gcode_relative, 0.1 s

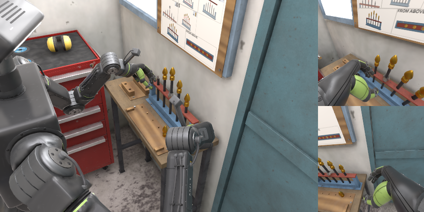R 476 -137 239, 12 67 -74, 98 -18 0, 40, tips 15 19 124, 24 75 125, 6 74 125, -10 40 66, -22 39 60. L 516 214 217, 51 -39 -77, -60 -80 0, 38, tips 15 -20 124, 24 -73 126, 6 -73 125, -10 -40 66, -21 -40 59. Base. Camera 78 -614 818, 39 69 -61, 87 -49 1

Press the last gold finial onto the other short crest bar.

T1 G91 G1 X0.0 Y0.0 Z0.0 A0.0 B0.0 C0.0 S41.0
T2 G91 G1 X-5.1 Y-12.1 Z-16.9 A0.0 B0.0 C0.0 S38.2
T2 M100 (little) -0.4 1.0 0.7
